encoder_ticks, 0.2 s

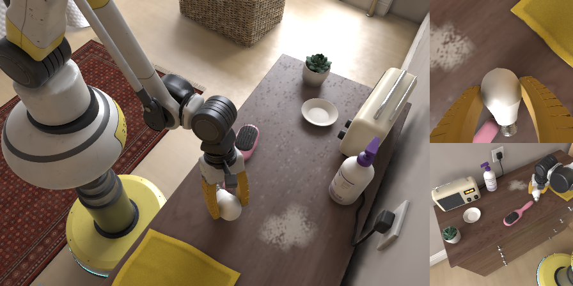R joints 37 34 156 -11 77 40, 402 -347 42, 7 -30 -95, -97 -24 0, 55. Torso joints 178. Camera 296 -672 791, 13 56 -82, 98 -22 0
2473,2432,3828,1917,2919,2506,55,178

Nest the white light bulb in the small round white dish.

2461,2373,3760,1921,2927,2516,51,178
